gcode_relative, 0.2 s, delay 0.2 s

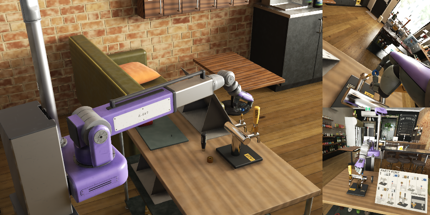R 825 -2 1001, 0 1 -100, 97 -23 -1, 0, tips 17 33 104, 18 62 104, 6 33 76, -8 29 69, -17 31 61. Base. Camera -367 -1189 1886, 46 76 -46, 84 -54 -4

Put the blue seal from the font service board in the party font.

G91 G1 X0.4 Y-0.4 Z-0.2 A0.0 B0.0 C0.0 S0.2
